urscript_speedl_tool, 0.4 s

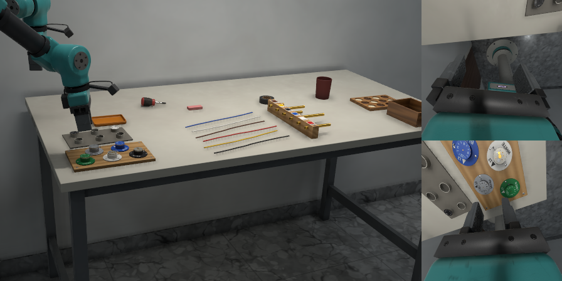R -340 567 1494, 14 99 2, 16 0 -99, 38. L -536 460 1749, 0 100 0, 13 0 -99, 94. Camera 674, 1 38 93, 100 -4 0

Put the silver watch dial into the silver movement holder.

speedl(in_tool([-0.026, 0.031, -0.054, 0.00, 0.00, 0.00]), a=5) # right
rq_move(151) # right
speedl(in_tool([0.000, 0.000, 0.000, 0.00, 0.00, 0.00]), a=5) # left
rq_move(0) # left
